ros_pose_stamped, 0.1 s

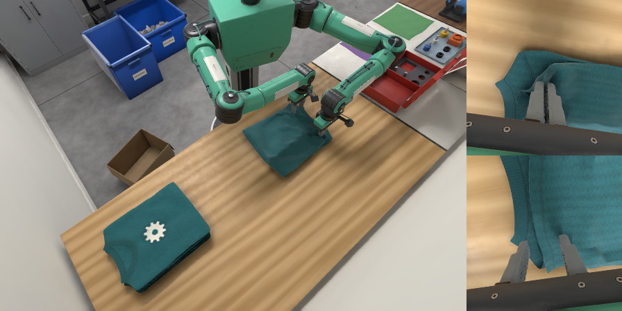R 372 121 865, 1 0 -100, 37 -93 0, 42. L 544 160 868, 0 0 -100, 36 -93 0, 3. Base. Camera 1130 -369 1900, -51 10 -86, 30 95 -7
right_pose: {position: {x: 0.3721, y: 0.1214, z: 0.8645}, orientation: {x: 0.982, y: 0.191, z: 0.003, w: 0.001}}
right_gripper: {position: 0.0416}
left_pose: {position: {x: 0.5438, y: 0.1598, z: 0.8683}, orientation: {x: -0.983, y: -0.182, z: 0.001, w: 0.001}}
left_gripper: {position: 0.0032}
base: {forward: 0.0000, left: 0.0000, turn_left: 0.000}

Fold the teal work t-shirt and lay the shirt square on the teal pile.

right_pose: {position: {x: 0.3720, y: 0.1225, z: 0.8617}, orientation: {x: 0.982, y: 0.190, z: 0.003, w: 0.001}}
left_gripper: {position: 0.0000}
base: {forward: 0.0001, left: -0.0001, turn_left: 0.000}
